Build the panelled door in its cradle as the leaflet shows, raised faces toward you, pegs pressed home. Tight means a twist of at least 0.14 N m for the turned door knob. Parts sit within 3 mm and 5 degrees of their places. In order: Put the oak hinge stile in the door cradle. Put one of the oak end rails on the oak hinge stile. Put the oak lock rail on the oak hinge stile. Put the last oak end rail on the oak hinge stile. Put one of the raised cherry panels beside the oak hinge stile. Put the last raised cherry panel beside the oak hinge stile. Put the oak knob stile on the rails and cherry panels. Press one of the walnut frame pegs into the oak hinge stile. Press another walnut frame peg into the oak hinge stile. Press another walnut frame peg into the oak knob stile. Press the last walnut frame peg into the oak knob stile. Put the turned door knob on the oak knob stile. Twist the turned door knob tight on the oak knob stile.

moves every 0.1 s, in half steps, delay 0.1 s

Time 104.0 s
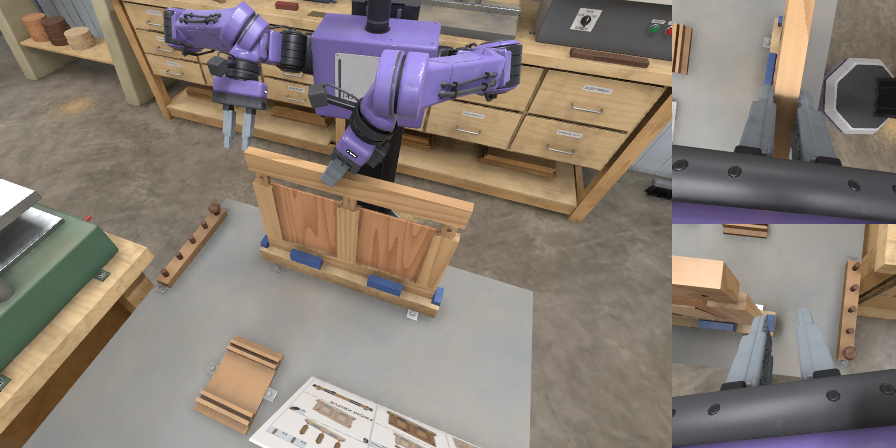C550 R442608394486583446401492515025e400586486 L492603367456588518538500593020e573578415

hold
hold
R500500502
hold
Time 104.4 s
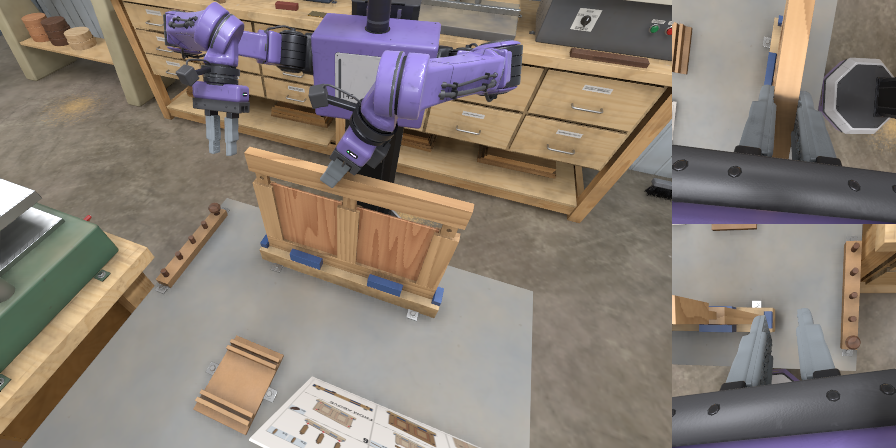C550 R437609392489587451402500521025e399587486 L492603367456588518538500593020e573578415

hold
L500502502
L500504502
L500508502
L500510502
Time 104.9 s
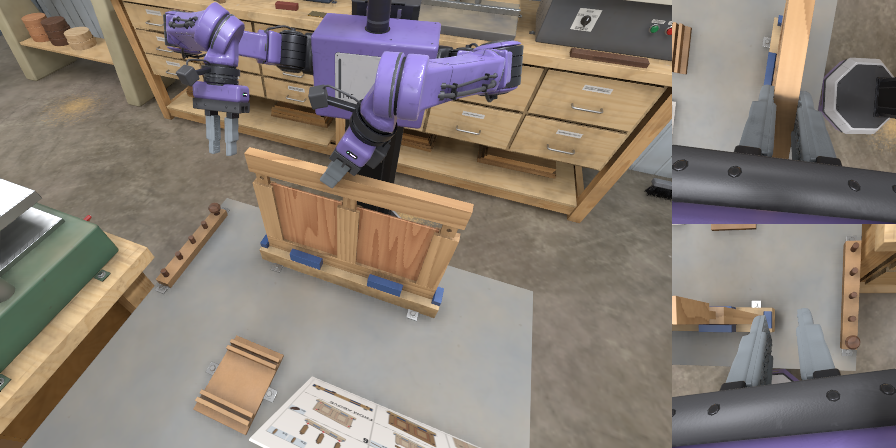C550 R437609393489587451402500521025e399587486 L492604367456588518538500593020e573578415

L500510500
L500508500
hold
hold
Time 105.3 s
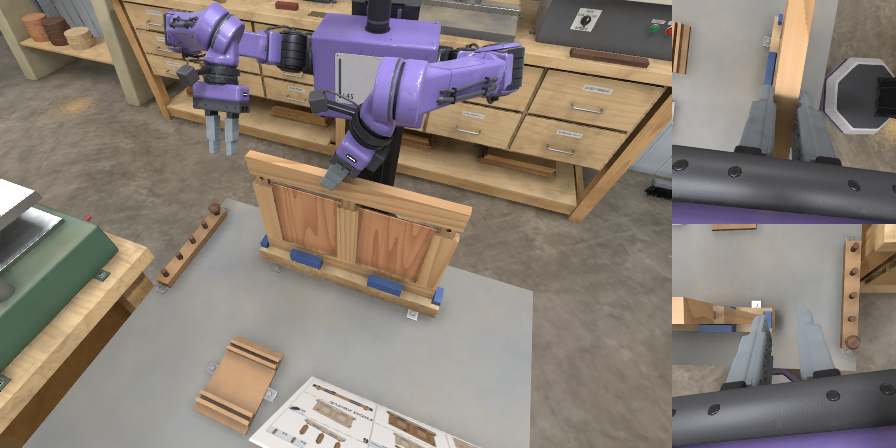C550 R437609392489587451402500521025e399587486 L492605367456588518538500593020e574578415

L502500502
hold
hold
hold
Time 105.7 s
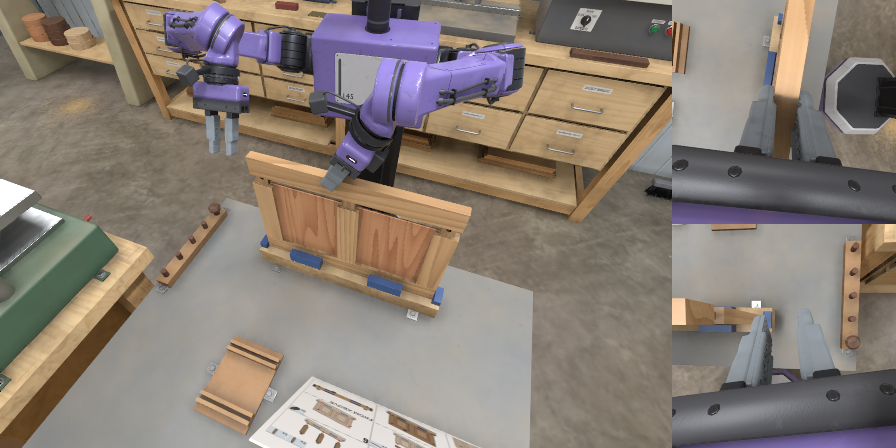C550 R437609392489587451402500521025e399587486 L492606367456588518538500593020e574578415

L500504500
L500510500
L500520500
L500526500
L500528502
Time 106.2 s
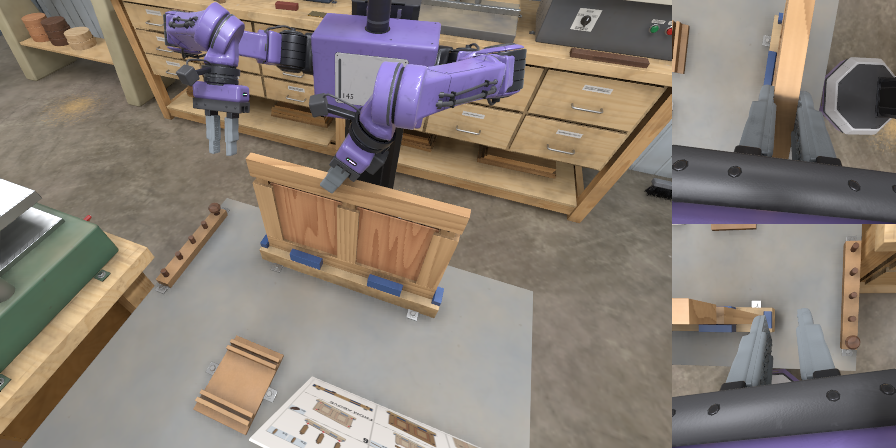C550 R437609393489587451402500521025e399587486 L492607367456588518538500593020e575579414

L500524502
L502516502
hold
hold
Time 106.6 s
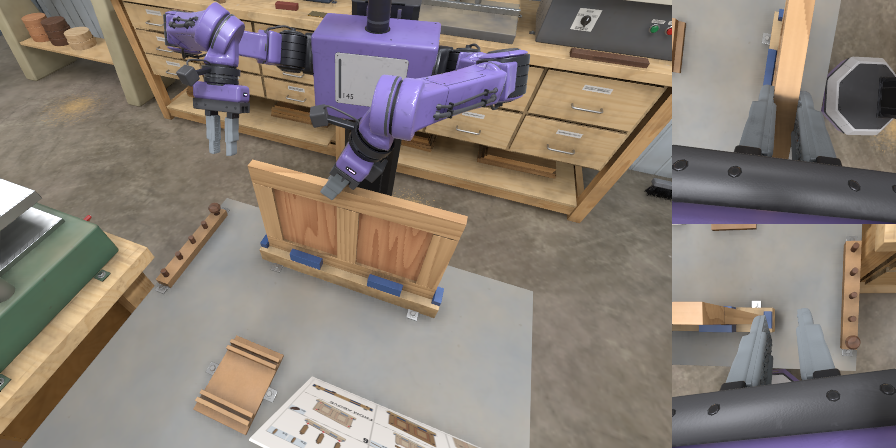C550 R437609392489587451402500521025e399587486 L492612367456588518538500593020e577581413

L500502500500500500500
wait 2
R488522505502502500500
R473546510502504498500
R453586519504506498500
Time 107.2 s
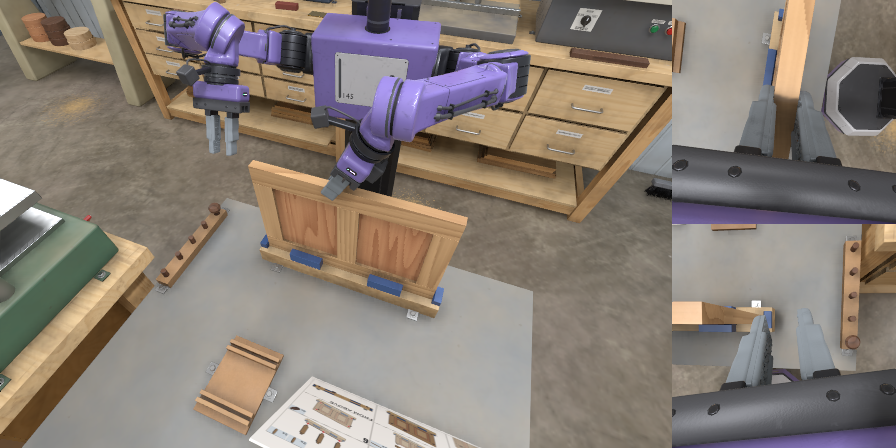C550 R437610393489587451402500521025e399588487 L492612367456588518538500593020e577581413

R436614526504510498500
R426636531506512498500
R422644533506512498500
R422644533506512498500
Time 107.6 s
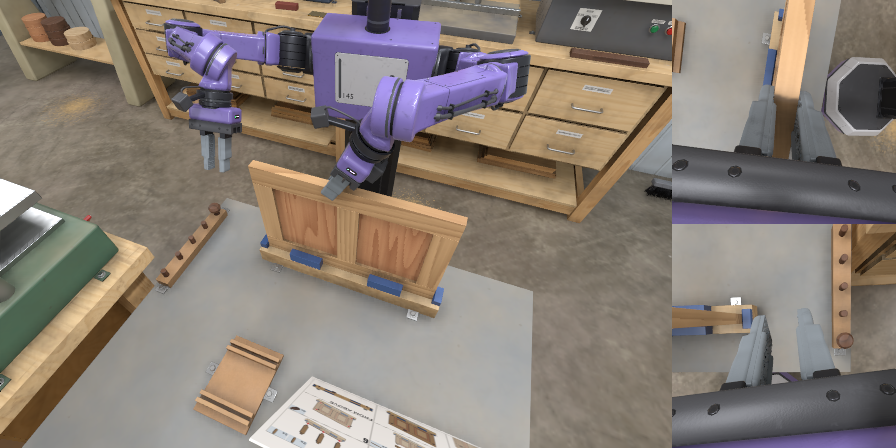C550 R428626396488588454403500526025e395595494 L492612367456588518538500593020e577581413

R422644533506512498500
R422644535506512498500
R424642533506512498500
R434622530504510498500
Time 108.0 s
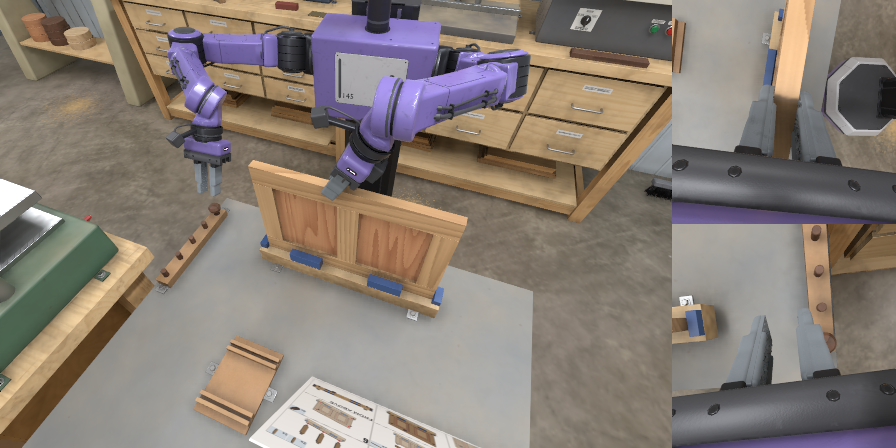C550 R415649402486590458405500532025e392604503 L492612367456588518538500593020e577581413

R448594523504508500500
R469556514502506500500
R485526507
hold
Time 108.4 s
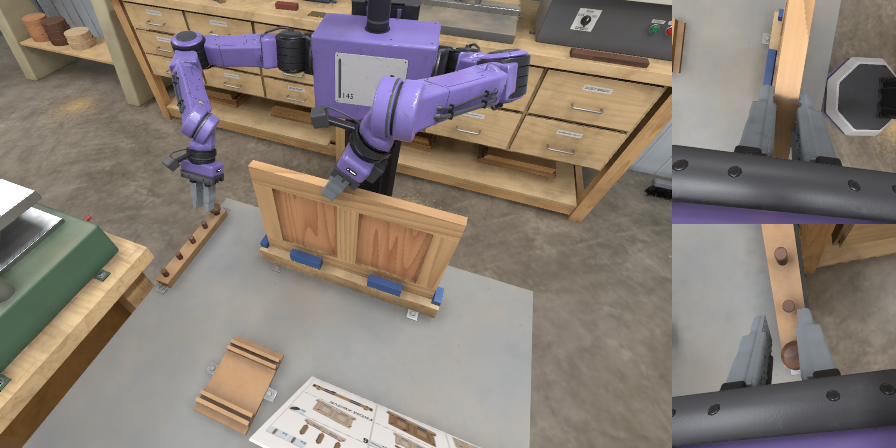C550 R406667406484591461407500537025e391608507 L492612367456588518538500593020e577581413

hold
hold
R497516492
R495534484
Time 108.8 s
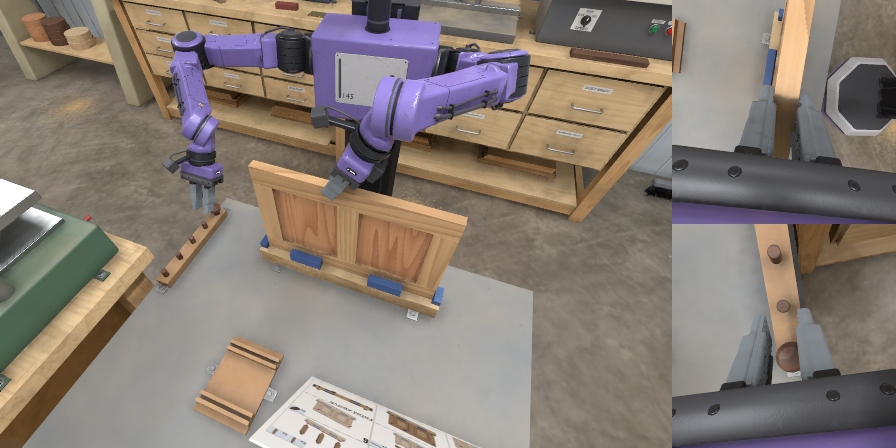C550 R405668406484591461407500538025e391608508 L492612367456588518538500593020e577581413

R492554475
R490558473e502514470
R491550477
R493534485
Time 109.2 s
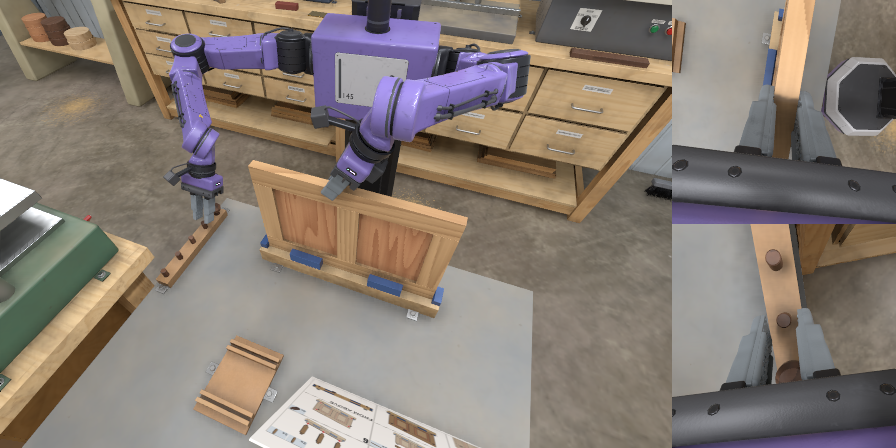C550 R404676402484591461407500538025e391609504 L492612367456588518538500593020e577581413

R499518492
hold
hold
R500500500
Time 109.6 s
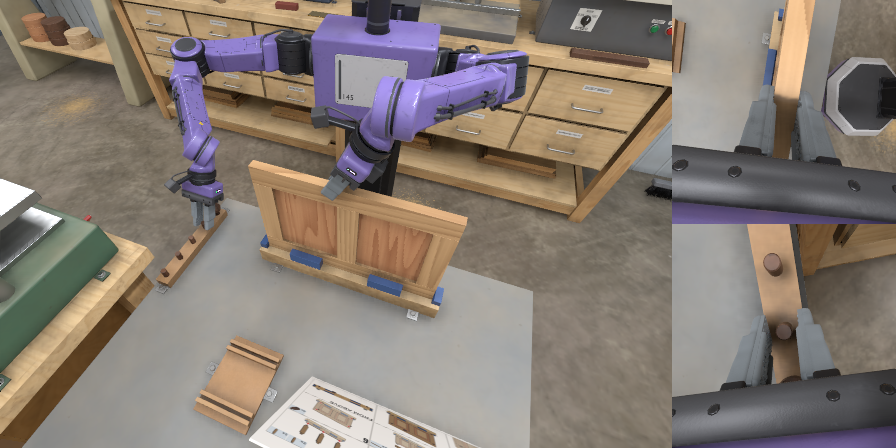C550 R403679401484591461407500538025e392610502 L492612367456588518538500593020e577581413

hold
hold
R500500500500500500474
hold
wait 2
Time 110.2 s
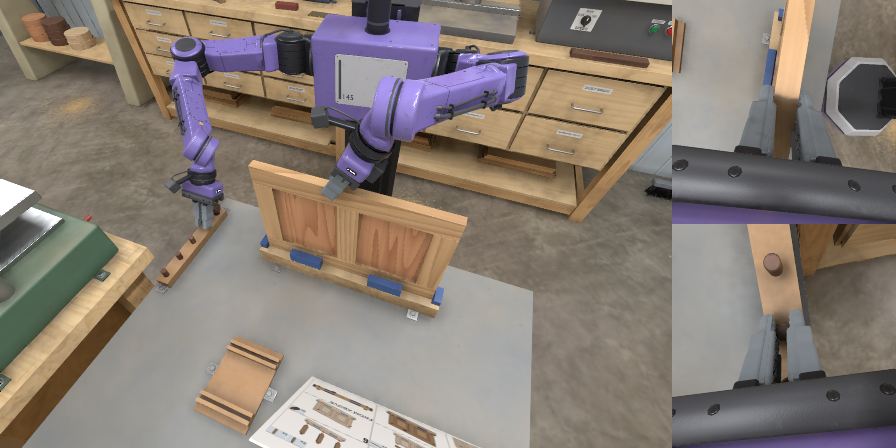C550 R403679401484591461407500538012e392610502 L492612367456588518538500593020e577581413

R500490500
R500472500
R502448500500498502500
R506428498497494508500
R520426497497482520500
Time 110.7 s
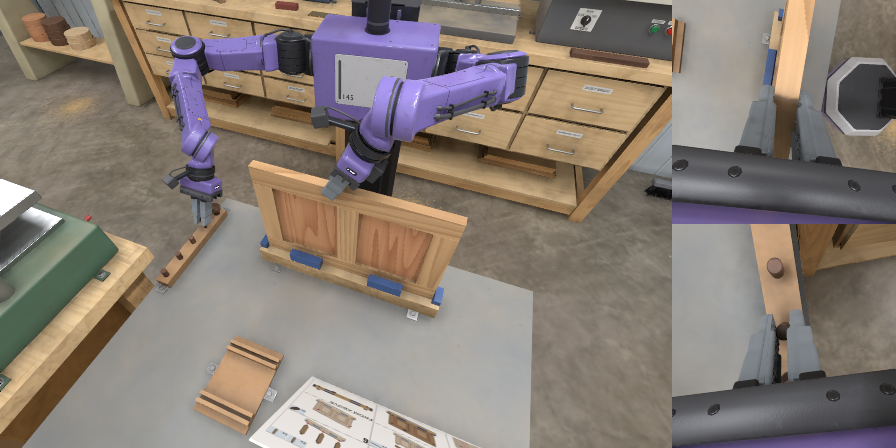C550 R403674401484590461407499537012e392610502 L492612367456588518538500593020e577581413

R539442493494468536500
R557464490491454551500
R571482489488446563500
R577488487487442569500
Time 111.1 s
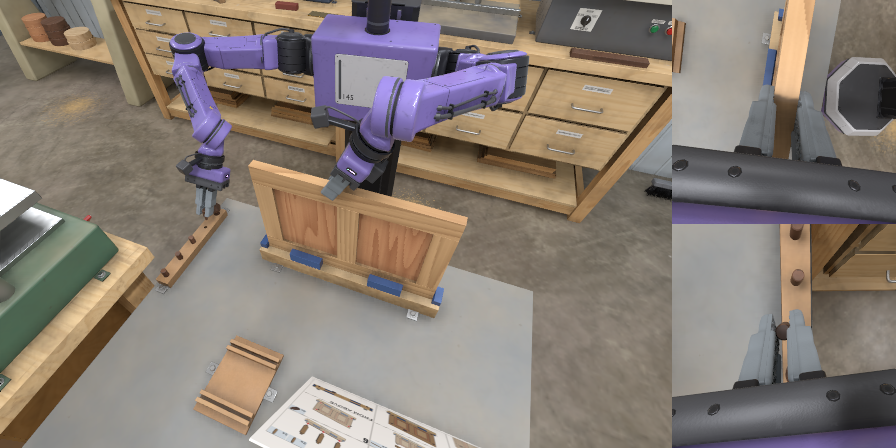C550 R409665400474585454404481520012e392607502 L492612367456588518538500593020e577582413

R583492487485440571500e504500464
R585490486485438573500e507500458
R587492486485438571500e509500454
R587492486485438573500e511500451
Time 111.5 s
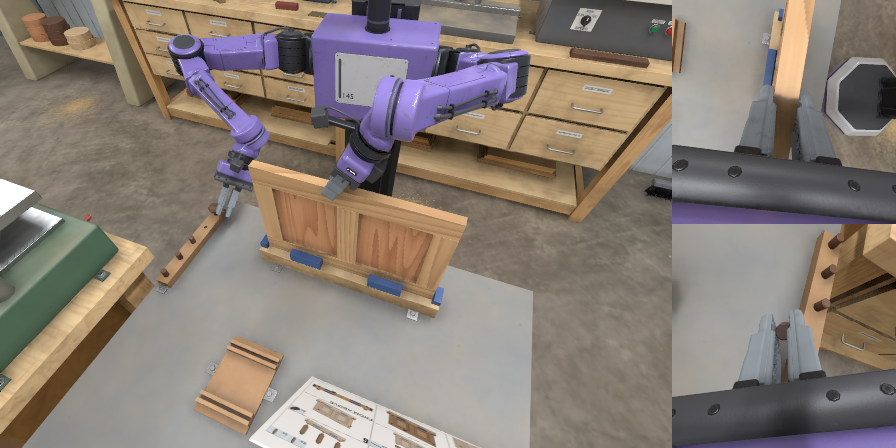C550 R422664398461567437417445492012e392607497 L492612367456588518538500593020e577581413

R587494486485438571500
R587498488485436573500
R587504490485436571500
R585510492485436573500
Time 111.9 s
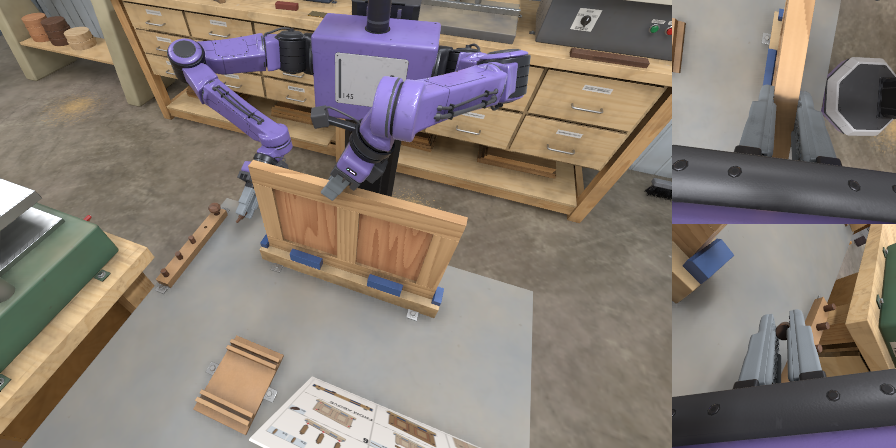C550 R436663396464546419453416474012e394607489 L492612367456588518538500593020e577581413

R585516492487438571500
R585520494487438571500
R585522494487438571500e517508461
R579522493488442567500
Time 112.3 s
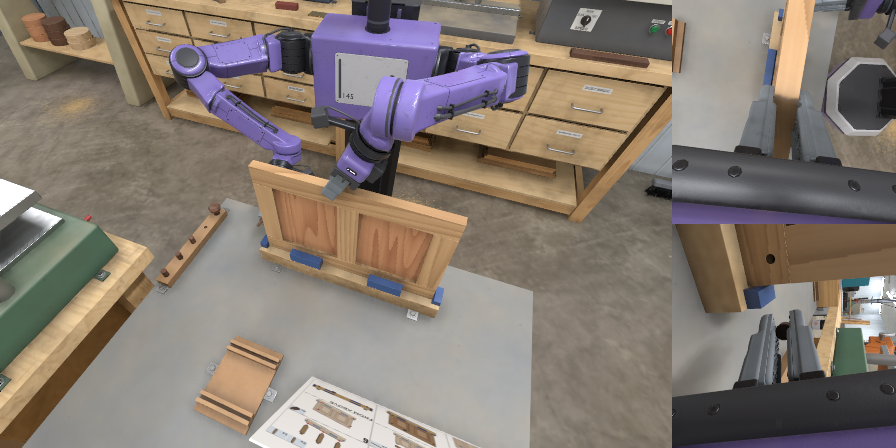C550 R450665394480528406500404472012e397607481 L492612367456588518538500593020e577581413

R571520489488448559500
R553516483491462544500
R535510480494476526500
R517504481
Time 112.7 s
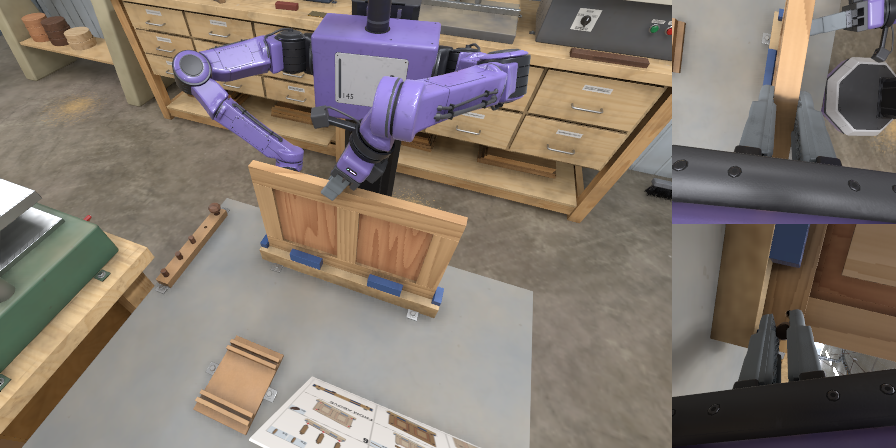C550 R461668392499518402537409483012e400608475 L492612367456588518538500593020e577581413

hold
hold
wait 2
R498500496
R498500494
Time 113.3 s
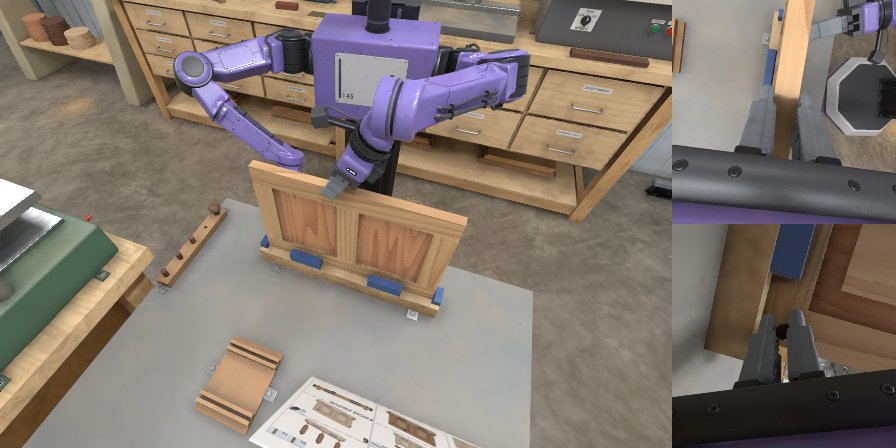C550 R462669390502518402540410484012e402608473 L492612367456588518538500593020e577581413

R497500490
R495498488
R495498486
R495498488
